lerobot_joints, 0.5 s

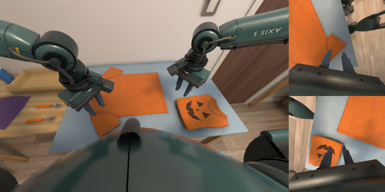R joints 125 47 -126 122 -74 71 -59, 378 -195 157, 0 0 -100, 83 55 0, 32. L joints 133 37 -127 132 -68 63 -45, 317 140 170, 0 -1 -100, -83 56 0, 32. Torso joints 366. Base. Head -6 52. Camera 104 -7 487, 62 -6 -78, -10 -99 0
{"right_j1.pos": 125.0, "right_j2.pos": 47.1, "right_j3.pos": -126.2, "right_j4.pos": 122.0, "right_j5.pos": -74.4, "right_j6.pos": 70.6, "right_j7.pos": -58.7, "right_grip.pos": 29, "left_j1.pos": 132.8, "left_j2.pos": 37.1, "left_j3.pos": -127.3, "left_j4.pos": 132.0, "left_j5.pos": -68.4, "left_j6.pos": 62.9, "left_j7.pos": -45.3, "left_grip.pos": 29, "t1.pos": 366.1, "forward.pos": 0.0, "left.pos": 0.0, "turn_left.pos": 0.0, "pan.pos": -5.8, "tilt.pos": 51.7}

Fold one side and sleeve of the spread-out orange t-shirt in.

{"right_j1.pos": 114.2, "right_j2.pos": 40.3, "right_j3.pos": -126.1, "right_j4.pos": 119.2, "right_j5.pos": -83.0, "right_j6.pos": 64.0, "right_j7.pos": -34.4, "right_grip.pos": 29, "left_j1.pos": 116.6, "left_j2.pos": 43.3, "left_j3.pos": -126.8, "left_j4.pos": 135.1, "left_j5.pos": -88.0, "left_j6.pos": 63.8, "left_j7.pos": -21.0, "left_grip.pos": 29, "t1.pos": 365.3, "forward.pos": -0.2, "left.pos": 0.0, "turn_left.pos": 0.0, "pan.pos": -5.8, "tilt.pos": 51.7}
